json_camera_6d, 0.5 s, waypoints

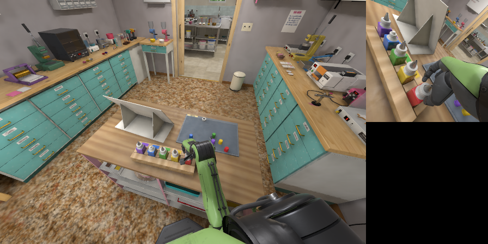R 25 174 655, 0 70 72, -33 -68 66, 19, tips 3 23 124, 26 69 126, 7 45 69, -10 42 61. Base. Head -17 46. Camera 709, 0 -70 -72
{"arm": {"position": [0.025, 0.174, 0.655], "rotation": [-0.944, 0.238, -0.230, -0.331, -0.678, 0.656], "gripper": 0.019, "thumb": [0.003, 0.023, 0.124], "index": [0.026, 0.069, 0.126], "middle": [0.007, 0.045, 0.069], "ring": [-0.010, 0.042, 0.061]}, "base": [0.000, 0.000, 0.000], "head": [-0.301, 0.801]}

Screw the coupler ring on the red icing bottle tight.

{"arm": {"position": [0.025, 0.174, 0.655], "rotation": [-0.944, 0.238, -0.230, -0.331, -0.678, 0.656], "gripper": 0.000, "thumb": [0.007, 0.042, 0.124], "index": [0.025, 0.050, 0.122], "middle": [0.007, 0.045, 0.068], "ring": [-0.010, 0.042, 0.061]}, "base": [0.000, 0.000, 0.000], "head": [-0.301, 0.800]}
